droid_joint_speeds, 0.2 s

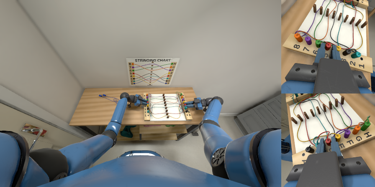R joints 43 36 46 48 -107 -114, 532 -416 856, 21 78 -59, 97 -26 0, 20. L joints -12 18 75 51 -76 -75, 561 -57 855, 12 -80 -59, -99 -15 0, 21. Torso joints 679. Base. Camera 104 -1 1597, 60 -1 -80, -1 -100 0

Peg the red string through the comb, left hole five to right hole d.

[0.00, 0.00, 0.02, 0.00, -0.01, 0.01, 0.69, 0.01, 0.00, 0.02, 0.00, -0.02, 0.01, 0.78, 0.001, 0.000, 0.000, 0.00]
